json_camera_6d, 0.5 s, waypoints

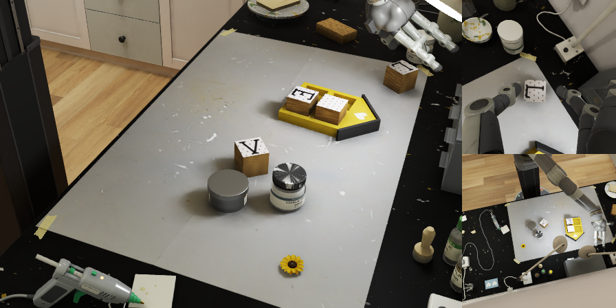R 433 -265 1451, 53 54 66, 54 39 -75, 69, tips 0 -47 176, 30 125 157, 0 45 178, -30 125 157. Base. Camera 782, 2 -79 -61
{"arm": {"position": [0.433, -0.265, 1.451], "rotation": [0.661, -0.746, 0.084, 0.535, 0.391, -0.749], "gripper": 0.069, "thumb": [0.000, -0.047, 0.176], "index": [0.030, 0.125, 0.157], "middle": [0.000, 0.045, 0.178], "ring": [-0.030, 0.125, 0.157]}, "base": [0.000, 0.000, 0.000]}

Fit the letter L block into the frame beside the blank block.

{"arm": {"position": [0.432, -0.219, 1.488], "rotation": [0.661, -0.745, 0.083, 0.535, 0.391, -0.749], "gripper": 0.067, "thumb": [0.000, -0.046, 0.176], "index": [0.030, 0.125, 0.157], "middle": [0.000, 0.044, 0.178], "ring": [-0.030, 0.125, 0.158]}, "base": [0.000, 0.000, 0.000]}
